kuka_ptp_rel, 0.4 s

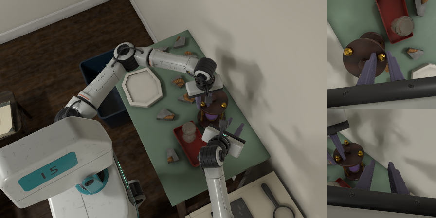R joints 73 21 -57 105 -132 79 36, 579 29 270, 64 45 -63, 58 -82 0, 34. L joints 95 33 -83 80 -88 101 -52, 533 191 183, 0 1 -100, -99 16 0, 27. Torso joints 360. Base. Camera 235 -337 1370, 11 43 -89, 91 -40 -8

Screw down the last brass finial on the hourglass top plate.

L: PTP_REL {A1 0.98, A2 0.38, A3 -1.52, A4 -0.05, A5 1.37, A6 -1.14, A7 50.76}
